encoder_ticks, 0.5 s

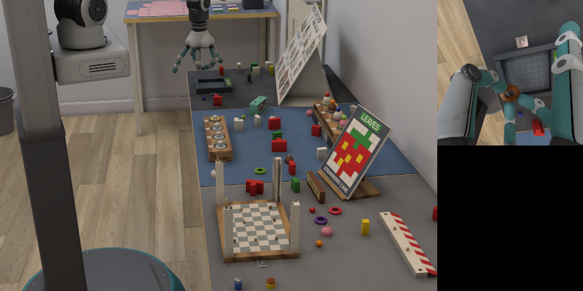R joints -39 50 90 0 39 120, 517 370 75, 0 1 -100, 16 -99 -1, 26, tips 0 -21 132, 102 -33 139, 12 17 132, -12 16 132, -94 -30 143. Torso joints 751. Base. Camera -126 -1696 756, 29 86 -42, 94 -33 -3
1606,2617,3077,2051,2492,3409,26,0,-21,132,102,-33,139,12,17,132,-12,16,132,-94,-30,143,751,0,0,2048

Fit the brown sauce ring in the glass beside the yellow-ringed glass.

1698,2490,3301,2048,2403,3218,11,0,-19,130,102,-33,139,11,15,130,-11,15,131,-94,-30,143,751,0,0,2048
